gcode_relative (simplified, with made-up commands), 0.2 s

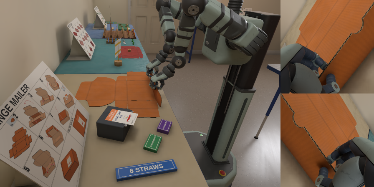R 421 -84 846, 0 0 -100, 99 13 0, 0, tips 14 31 90, 16 43 92, 5 37 53, -8 36 47. L 423 79 845, 1 -1 -100, -99 13 -1, 0, tips 15 -31 90, 16 -43 92, 6 -38 52, -9 -36 47. Base. Camera 609 930 1318, -10 -86 -50, -99 10 4

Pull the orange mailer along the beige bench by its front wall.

T1 G91 G1 X-0.4 Y0.9 Z0.3 A0.0 B0.0 C0.0 S0.6
T2 G91 G1 X-0.3 Y1.0 Z0.1
M100 (base) 0.5 1.1 0.0
